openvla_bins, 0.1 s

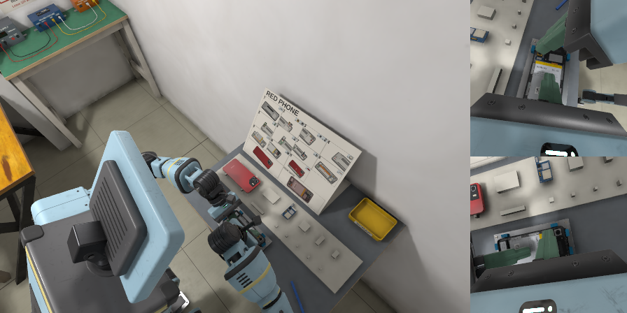R 70 269 989, 49 18 85, 65 58 -49, 0. L 17 254 1023, 56 80 23, -75 60 -28, 0. Base. Camera 1025, -11 -55 -83

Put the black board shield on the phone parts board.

128 131 131 128 128 128 0 128 128 128 128 128 128 0 128 128 128
